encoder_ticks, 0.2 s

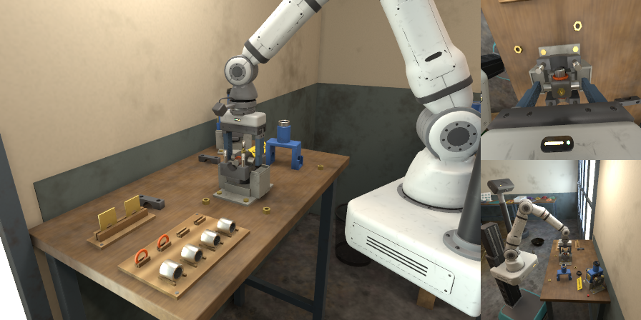R joints -39 21 114 0 45 -73, 419 295 101, -1 0 -100, 93 38 -1, 82. Torso joints 484. Base. Camera -253 770 407, 77 -53 -36, -57 -82 -2
1600,2291,3350,2051,2555,1218,82,484,0,0,2048

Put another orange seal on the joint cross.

1600,2272,3341,2051,2583,1218,82,484,0,0,2048
